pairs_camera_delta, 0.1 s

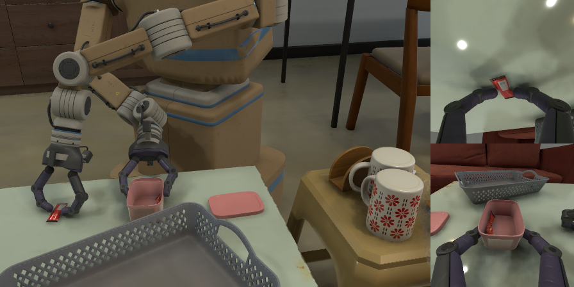R -148 104 885, 7 75 -65, -100 4 -7, 62, tips 0 -41 146, 0 37 147. L -338 148 856, -16 99 1, 94 15 -31, 23, tips 0 25 129, 0 -15 130. Camera 519, -1 -89 -45

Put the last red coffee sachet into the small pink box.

R: position x=+0 y=+0 z=+0 grip=-15 thumb thumb_x=+0 thumb_y=+12 thumb_z=-2 index index_x=+0 index_y=-18 index_z=-3 | L: position x=+0 y=+1 z=+0 grip=-4 thumb thumb_x=+0 thumb_y=+1 thumb_z=+0 index index_x=+0 index_y=+5 index_z=+0
